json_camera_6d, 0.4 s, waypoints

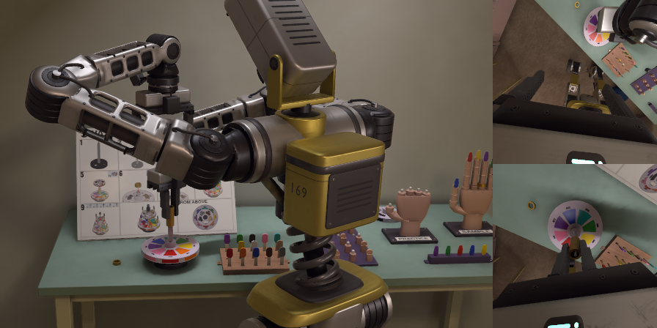R -194 122 1666, -3 95 31, 67 -21 72, 20. L -182 -44 1449, -3 95 31, 81 -16 57, 110. Base. Camera 774, 3 -95 -31
{"right": {"position": [-0.194, 0.122, 1.666], "rotation": [-0.744, -0.227, 0.628, 0.667, -0.207, 0.715], "gripper": 0.020}, "left": {"position": [-0.182, -0.044, 1.449], "rotation": [-0.587, -0.265, 0.765, 0.809, -0.160, 0.566], "gripper": 0.110}, "base": [0.000, 0.000, 0.000]}

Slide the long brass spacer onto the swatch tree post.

{"right": {"position": [-0.195, 0.161, 1.679], "rotation": [-0.744, -0.228, 0.628, 0.667, -0.207, 0.716], "gripper": 0.013}, "left": {"position": [-0.182, -0.044, 1.448], "rotation": [-0.587, -0.265, 0.765, 0.809, -0.160, 0.565], "gripper": 0.110}, "base": [0.000, 0.000, 0.000]}
